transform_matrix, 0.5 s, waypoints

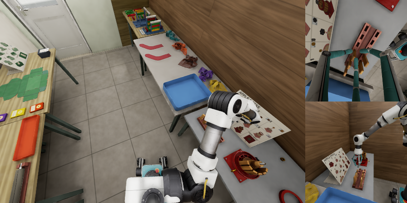R 420 -610 155, -1 0 -100, -29 96 0, 28, tips 0 -20 199, 18 10 200, -18 10 199. Base. Camera 117 -12 1048, 52 -1 -85, -3 -100 -1
matrix: -0.955 -0.295 -0.006 0.420 -0.295 0.956 -0.005 -0.610 0.007 -0.003 -1.000 0.155; gripper: 0.028; thumb: 0.000 -0.020 0.199; index: 0.018 0.010 0.200; middle: -0.018 0.010 0.199
base: 0.000 0.000 0.000

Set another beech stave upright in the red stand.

matrix: -0.943 -0.333 -0.003 0.453 -0.333 0.943 -0.003 -0.588 0.004 -0.001 -1.000 0.103; thumb: 0.000 -0.020 0.200; index: 0.018 0.010 0.199; middle: -0.018 0.010 0.200
